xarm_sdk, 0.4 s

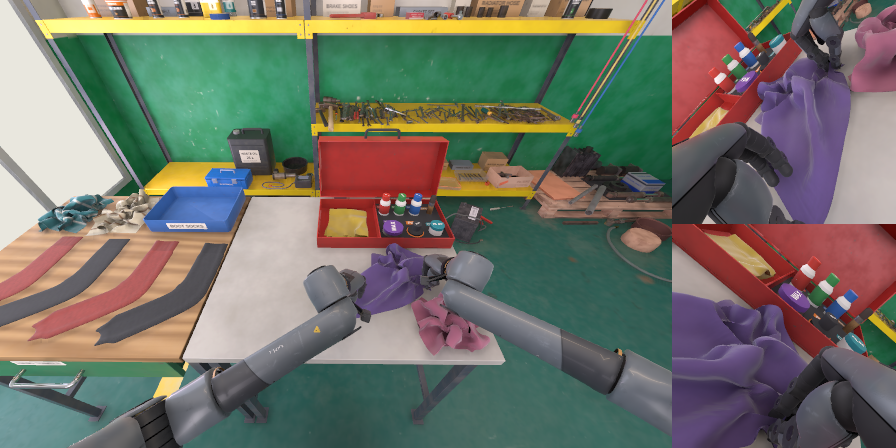R 570 -271 837, 1 -1 -100, 100 0 1, 0, tips 17 37 123, 24 51 125, 6 51 124, -14 43 56. L 498 -42 850, 0 0 -100, -88 47 0, 46, tips 17 -16 124, 26 -78 125, 6 -78 124, -13 -40 67. Base. Head 0 42. Camera 133 0 1462, 74 0 -67, 0 -100 0
right.set_servo_cartesian([570.1, -270.7, 836.7, 179.7, 0.4, 90.1])
right.set_gripper_position(0)
right.move_thumb(17.4, 36.5, 123.4)
right.move_index(23.8, 50.9, 125.0)
right.move_middle(5.6, 50.7, 123.9)
right.move_ring(-13.6, 43.0, 56.2)
left.set_servo_cartesian([497.7, -42.4, 849.8, 179.9, 0.1, -118.2])
left.set_gripper_position(407)
left.move_thumb(16.8, -15.6, 123.6)
left.move_index(26.3, -77.8, 125.1)
left.move_middle(5.6, -78.3, 124.5)
left.move_ring(-13.1, -40.3, 66.8)
base.move(0.0, 0.0, 0.0)
head.move(0.1, 42.1)

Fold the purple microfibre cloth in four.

right.set_servo_cartesian([570.0, -271.4, 834.0, 179.8, 0.5, 90.1])
right.move_thumb(22.4, 72.5, 105.3)
right.move_index(21.9, 31.5, 115.9)
right.move_middle(5.6, 34.7, 113.9)
right.move_ring(-13.4, 42.5, 56.3)
left.set_servo_cartesian([497.5, -42.3, 837.8, 179.9, 0.1, -118.3])
left.move_thumb(16.9, -15.5, 123.6)
left.move_index(25.9, -78.1, 125.1)
left.move_middle(5.6, -78.3, 124.4)
left.move_ring(-13.1, -40.3, 67.1)
base.move(-0.1, 0.0, 0.0)
head.move(0.0, 42.0)
